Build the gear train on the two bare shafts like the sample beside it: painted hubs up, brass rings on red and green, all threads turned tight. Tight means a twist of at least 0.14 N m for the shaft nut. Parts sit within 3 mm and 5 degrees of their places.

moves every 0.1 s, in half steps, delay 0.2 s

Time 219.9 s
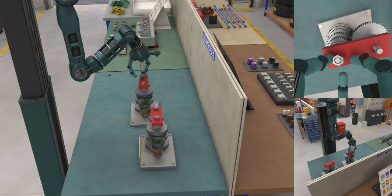C530 R487669606500600501431501428035t500471653i521512652m479512652e420645576

R527500502t500506499
R519498508t500502500
Rt500499500
hold
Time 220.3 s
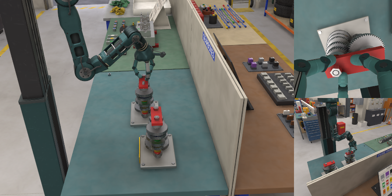C530 R492669605500600500431500428032t500477652i521512652m478513653e425644578

hold
R503500503
R504500507m502499499
R507500517
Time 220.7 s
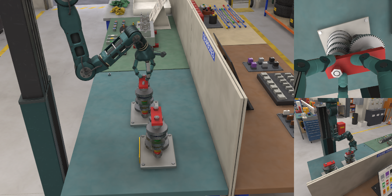C530 R493669605500600500431500428033t500476652i521512652m477513653e425644578

R510500528m503498499
R504500535m505497499
R496500532m507496498
R485500523m507496498
